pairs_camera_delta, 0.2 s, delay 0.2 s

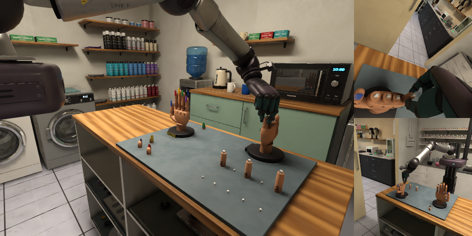R 292 4 614, 2 97 24, 33 22 -92, 4, tips 15 35 124, 16 61 126, 6 45 63, -10 43 56, -22 42 51. Base. Camera 333, 0 -96 -29

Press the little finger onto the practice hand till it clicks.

position x=-13 y=-5 z=-6 rotation rx=+0.2 ry=-10.7 rz=-2.8 grip=+15 thumb thumb_x=+0 thumb_y=-10 thumb_z=-1 index index_x=+0 index_y=+10 index_z=-1 middle middle_x=+0 middle_y=-2 middle_z=+6 ring ring_x=+1 ring_y=-2 ring_z=+4 little little_x=+0 little_y=-1 little_z=+4 | base forward=+0 left=+0 turn_left=+0.0
